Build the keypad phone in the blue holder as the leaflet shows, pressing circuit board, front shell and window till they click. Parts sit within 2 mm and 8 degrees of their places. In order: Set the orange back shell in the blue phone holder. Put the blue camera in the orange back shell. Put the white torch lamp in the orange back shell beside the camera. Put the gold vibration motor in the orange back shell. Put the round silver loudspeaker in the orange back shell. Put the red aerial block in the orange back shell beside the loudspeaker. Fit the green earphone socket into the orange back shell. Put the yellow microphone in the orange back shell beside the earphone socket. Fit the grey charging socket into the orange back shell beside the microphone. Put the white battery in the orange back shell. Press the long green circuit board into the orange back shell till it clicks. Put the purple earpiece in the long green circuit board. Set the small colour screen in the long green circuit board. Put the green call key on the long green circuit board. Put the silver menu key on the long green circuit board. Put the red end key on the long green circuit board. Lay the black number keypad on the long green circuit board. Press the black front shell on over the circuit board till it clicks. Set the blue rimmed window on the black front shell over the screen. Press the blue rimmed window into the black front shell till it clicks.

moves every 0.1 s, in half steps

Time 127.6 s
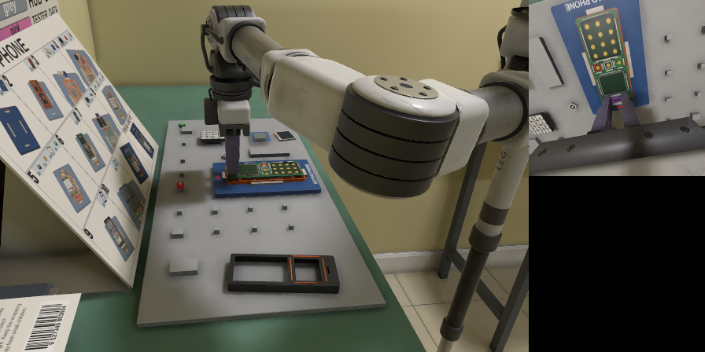C528 R490590417501600500514500401017e529538336

hold
hold
R502504500
R502504500500500498503
hold
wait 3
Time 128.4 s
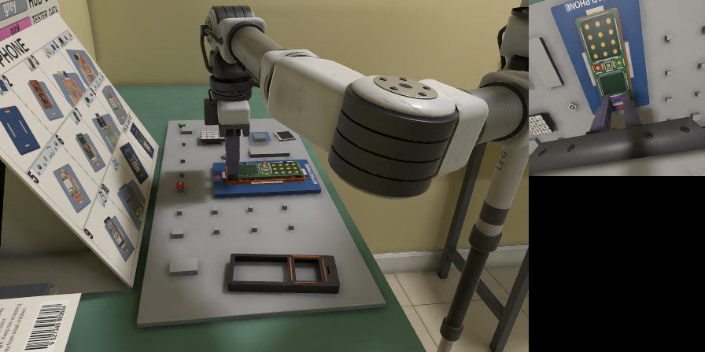C528 R490590417501600500514500401020e529538336

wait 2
R502496500
R502488502
R505478512500498500500
R512474525
R522478544500496500500
